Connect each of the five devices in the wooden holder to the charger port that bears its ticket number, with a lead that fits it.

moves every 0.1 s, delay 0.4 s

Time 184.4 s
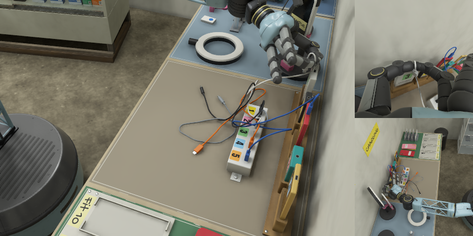C547 R585640428559523422428471437000t500488659i530624657m500508661r470624658e435614518

R479499506505489501500i500492505r500492505
R480500506504491501500i500492505r500492505
R482501505503492501500i500492505r500492505
R481501505503492501500i500492505r500492505
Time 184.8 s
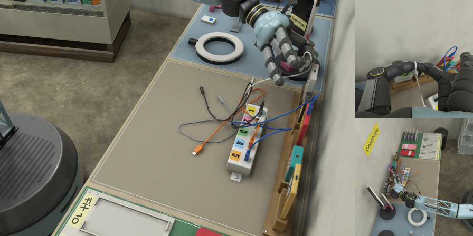C547 R580639429566526430435474429000t500489659i530614665m500508661r470614665e432606528

R477501507504492501500i500492505r500492505
R473503510505492503500i500493504r500493504e494439499
R470504512505493504500e492445499
R463506515504495506500
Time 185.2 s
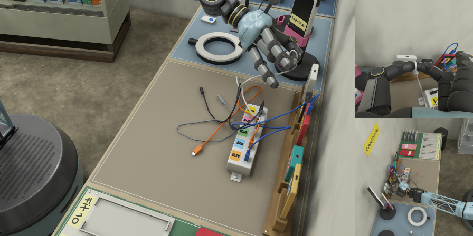C547 R572639431575529440445477420000t500489659i530604672m500508661r470604672e430584535

R457508517504497508500r500498500
R454510518505499511500i500499500
R454511517505500512500r500498501
R455513517505501512500i500499500r500498501
